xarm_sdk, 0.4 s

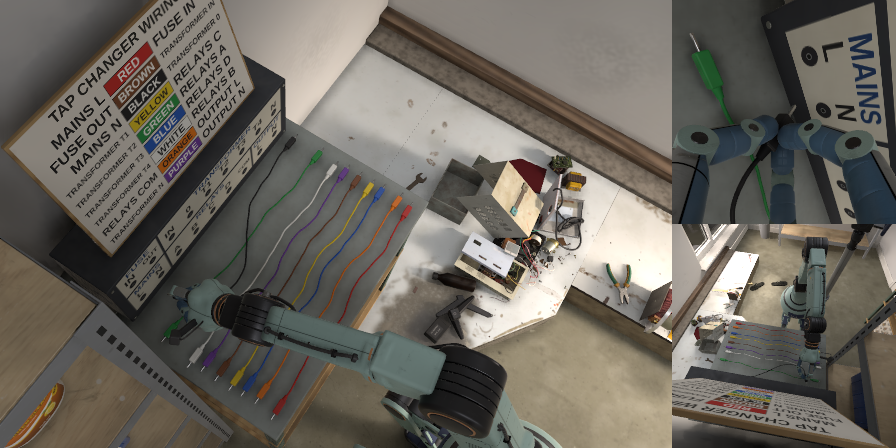R 660 78 65, 72 5 -70, 49 -74 45, 4, tips 0 -14 146, 3 2 142, -12 5 145. Base. Camera 298 244 1246, 16 -36 -92, -84 -54 7
arm.set_servo_cartesian([659.7, 77.8, 64.6, 147.1, -33.9, 53.5])
arm.set_gripper_position(25)
arm.move_thumb(0.0, -13.8, 145.6)
arm.move_index(2.9, 2.2, 141.8)
arm.move_middle(-11.6, 5.3, 145.4)
base.move(0.0, 0.0, 0.0)

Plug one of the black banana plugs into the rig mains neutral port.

arm.set_servo_cartesian([674.5, 64.4, 62.6, 140.6, -37.4, 42.6])
arm.set_gripper_position(0)
arm.move_thumb(-1.0, 1.2, 137.0)
arm.move_index(-0.7, -0.5, 139.2)
arm.move_middle(3.4, -11.2, 132.9)
base.move(-0.1, -0.1, 0.0)
